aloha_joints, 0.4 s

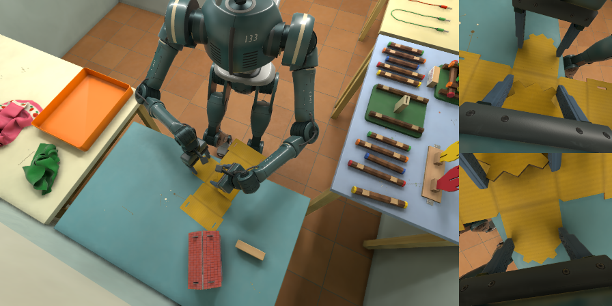R joints 47 24 -59 97 -127 91 -12, 455 -57 25, 8 18 -98, 94 -34 1, 81. L joints 49 20 -48 72 -94 87 -75, 490 38 50, -23 -61 -75, -93 36 -1, 78. Torso joints 371. Base. Camera 765 184 945, -39 -14 -91, -27 96 -3
[0.857, 0.352, -0.841, 1.253, -1.644, 1.515, -1.317, 0.71, 0.820, 0.413, -1.030, 1.697, -2.208, 1.596, -0.203, 0.74, 0.371, 0.000, 0.000, 0.000]

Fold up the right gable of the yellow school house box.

[0.825, 0.322, -0.862, 1.194, -1.661, 1.466, -1.369, 0.67, 0.848, 0.444, -1.093, 1.690, -2.208, 1.729, -0.191, 0.74, 0.371, 0.000, 0.000, 0.000]
